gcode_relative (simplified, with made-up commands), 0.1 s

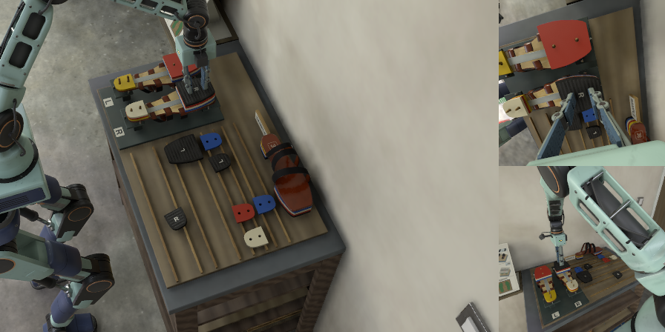R 567 97 141, 0 1 -100, 100 1 0, 32. Base. Camera 191 -1049 1612, 24 48 -84, 93 -37 5

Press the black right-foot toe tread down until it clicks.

G91 G1 X-0.2 Y0.6 Z-0.3 A0.0 B0.0 C0.0 S72.0
